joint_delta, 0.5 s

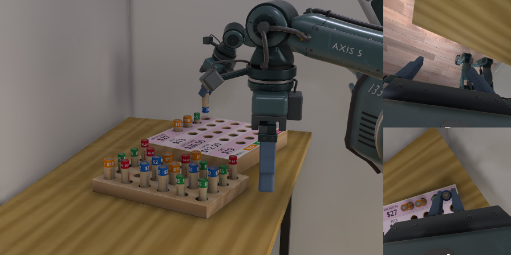R joints 117 75 -114 77 80 -70 -146, 524 -592 134, 41 -25 -88, -51 -86 1, 21. L joints 10 117 11 104 122 -102 18, 328 432 264, 0 0 -100, 0 -100 0, 110. Torso joints 259. Base. Camera 328 1312 583, 12 -95 -28, -99 -13 0

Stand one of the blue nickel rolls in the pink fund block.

R472509495513491532514479 L501499499500500500500500 B500500500
